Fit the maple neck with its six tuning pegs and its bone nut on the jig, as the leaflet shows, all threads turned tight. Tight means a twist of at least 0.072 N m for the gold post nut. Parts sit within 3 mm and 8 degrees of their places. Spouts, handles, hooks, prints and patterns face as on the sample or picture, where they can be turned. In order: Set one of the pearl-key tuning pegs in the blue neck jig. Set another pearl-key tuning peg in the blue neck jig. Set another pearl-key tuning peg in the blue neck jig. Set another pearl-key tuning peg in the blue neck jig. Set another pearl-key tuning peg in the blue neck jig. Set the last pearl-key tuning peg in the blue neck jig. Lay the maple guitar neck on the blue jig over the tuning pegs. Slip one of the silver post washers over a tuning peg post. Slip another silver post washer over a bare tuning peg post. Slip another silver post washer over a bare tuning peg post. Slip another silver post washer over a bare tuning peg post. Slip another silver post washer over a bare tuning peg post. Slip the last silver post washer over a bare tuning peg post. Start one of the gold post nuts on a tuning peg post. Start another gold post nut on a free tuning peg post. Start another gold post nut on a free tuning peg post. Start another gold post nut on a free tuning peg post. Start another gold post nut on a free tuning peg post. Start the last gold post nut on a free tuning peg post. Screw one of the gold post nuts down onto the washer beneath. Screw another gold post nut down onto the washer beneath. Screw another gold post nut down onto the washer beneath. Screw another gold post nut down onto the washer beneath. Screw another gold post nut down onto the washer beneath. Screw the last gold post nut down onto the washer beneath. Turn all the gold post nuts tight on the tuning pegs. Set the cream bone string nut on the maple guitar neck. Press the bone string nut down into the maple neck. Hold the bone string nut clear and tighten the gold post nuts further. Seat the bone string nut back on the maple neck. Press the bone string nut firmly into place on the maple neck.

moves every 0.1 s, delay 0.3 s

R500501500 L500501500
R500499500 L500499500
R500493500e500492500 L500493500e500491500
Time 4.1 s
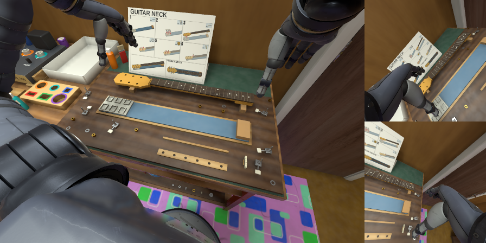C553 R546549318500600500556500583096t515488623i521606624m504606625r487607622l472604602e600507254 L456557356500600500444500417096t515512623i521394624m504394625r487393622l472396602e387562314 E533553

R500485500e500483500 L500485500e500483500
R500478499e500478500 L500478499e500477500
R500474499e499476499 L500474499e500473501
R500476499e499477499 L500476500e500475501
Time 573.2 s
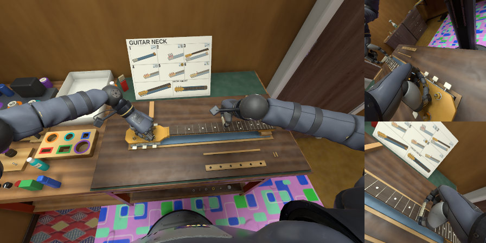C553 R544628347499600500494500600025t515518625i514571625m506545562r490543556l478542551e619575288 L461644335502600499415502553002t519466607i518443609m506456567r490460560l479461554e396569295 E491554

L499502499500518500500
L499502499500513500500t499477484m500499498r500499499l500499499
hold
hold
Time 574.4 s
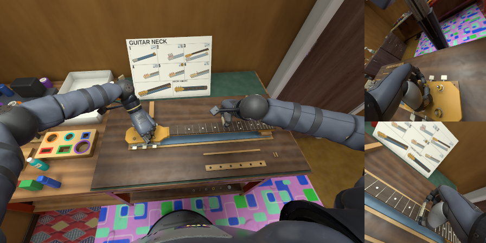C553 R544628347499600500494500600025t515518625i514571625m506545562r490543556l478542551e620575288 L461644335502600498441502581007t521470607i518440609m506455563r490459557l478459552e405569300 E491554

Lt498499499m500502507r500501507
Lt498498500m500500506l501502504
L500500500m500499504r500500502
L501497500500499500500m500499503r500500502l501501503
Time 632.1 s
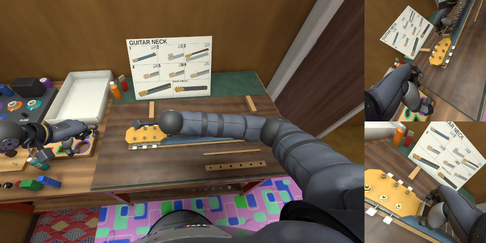C553 R486638343500600500494500600024t515519624i515573625m506543569r490541561l479540555e569596311 L415622318500600500448500415037t515489612i515418613m507457574r490460566l478461559e360552234 E491554

R505488500t502515498i502486497m500500497r500500497 L517508512500503500500t502489496i502511496
R513488501m500500497r499500497l500501498 L525511518500505500500t502490499i501506499
R526491503m500500497r499501497l500501498e526491500 L534514524500506500500t501492500i501505500e508506545
R539496504e538489495 L540517528501507500500i500505500e512508552
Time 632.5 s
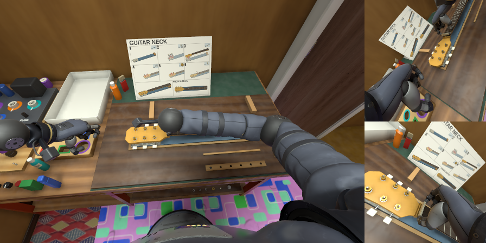C553 R487634343499600501494499600024t516519624i515572625m506544567r490542559l479540554e570595312 L419624321500600500446500416021t517478607i517429608m507457574r490460566l478461559e360553239 E491554

R547498504m500501498l500501499e546489490 L544517530501507500500t499503500i500502500e517511553
R550498504e548488485 L545518530501507500500t500503499i501505499m500500498r500500499l501499499e521513551
R551497504e548486482 L543518530501507500500t500499500i500502500m499500500r499500500l501500500
R550497504e547483479 L541518529501507499500
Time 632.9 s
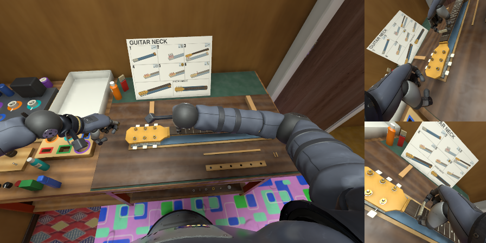C553 R504631344499600501494499600024t516520624i516572625m506545563r490543556l478542551e584591309 L438631333500600500437501422013t517473607i517434608m507457574r490460566l478461559e366557259 E491554

R550498504e545481477 L536515525501506499500t500498499i500502499m500500501r500500499
R550498504e543479474 L529512520501505500500t500499500i500499500r501500500
R548498503e539478473 L520509513501504500500t500499500i500499500
R543497503 L512505508
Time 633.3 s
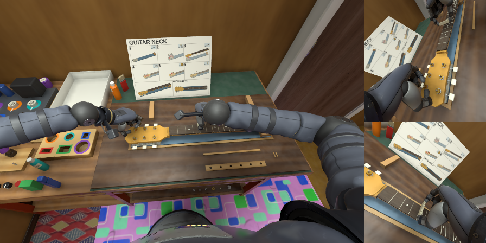C553 R523630345499600501494499600024t516520624i516572625m506545563r490543556l478542551e604584300 L453637343501600501430501428010t517471607i518436608m506457574r490460566l479461559e377562279 E491554

R532498502 L505503503
R520499502 Lr499500500
R509500501 L499501500
R503501501
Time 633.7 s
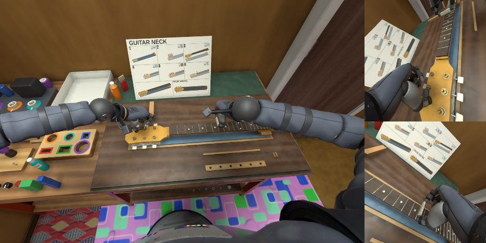C553 R541629346499600501494499600024t516520624i516572625m506545563r490543556l478542551e618576289 L459640348501600502428502431009t517470607i518435608m506457574r491460566l479461559e382564284 E491554

hold
hold
hold
L499505501500501500500
L499509501500502500500
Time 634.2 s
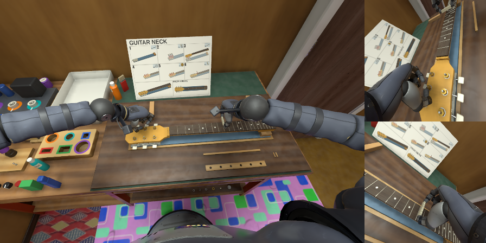C553 R544628347499600500494500600024t516520624i516572625m506545563r490543556l478542551e620574287 L459640348501600502428502431009t517470607i518435608m506457574r490460566l479461559e382564284 E491554

L500511501500502500500
L500511500t500496500i500504500
L500508499500501500500t500495500i500505500
hold
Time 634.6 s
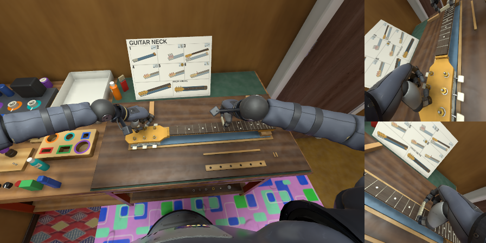C553 R544628347500600500494500600024t516520624i516572625m506545563r490543556l478542551e620574288 L459642348501600502426502432009t517470607i518435608m506457574r490460566l479461559e383565285 E491554

Lt500502500i500505500
Li500505500
Li500501500
Lt501492496i501507495m500500498r500500499l500499499
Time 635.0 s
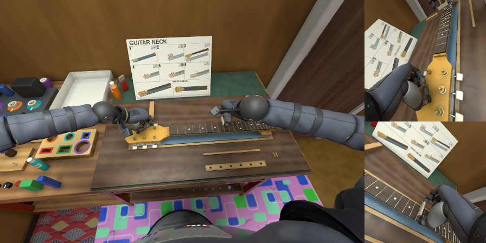C553 R544628347500600500494500600024t516520624i516572625m506545563r490543556l478542551e620574288 L459644348501600502426502433004t517467607i518440608m506457574r490460566l479461559e383566285 E491554

Lt502486493i503511492m500500497r500500497l500500497
Lt502490495i502508495m500500497l501500497
Lt501490495i501510495m500500497r500500497l501499497
L501501499500501500500t501488494i500512493m500500497r500500497
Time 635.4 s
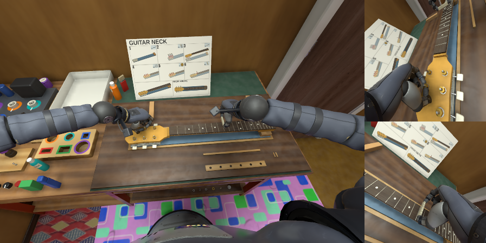C553 R544628347499600500494500600024t516520624i516572625m506545563r490543556l478542551e620574288 L459644348501600502426502433002t518467606i519442607m506457572r490460565l479461558e383566285 E491554

L501501500500505500500t501487494i501513493m500500497l500500498
L501501500500509500500t501486493i502514492m500500497r500500497l500500498
L501502499500514500500t501484491i499516490m500500497l500500498
L500502499500517500500t502483490m500500497r500499497l500499498
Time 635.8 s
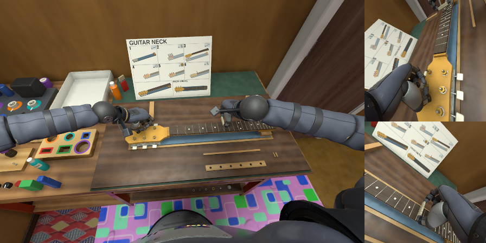C553 R544628347500600500494500600024t516520624i516572625m506545563r490543556l478542551e620574288 L459644348501600502423502436002t518466606i524443608m506456568r490460561l479460554e384566285 E491554

L499502501500515500500t504481489i503519487m500500497l500499498
L500502501500512500500t504479487i504521485m500499498r500499498
Lt504477485i505522483m500499498r500499499l500499499
L500502501500502499500r500499499
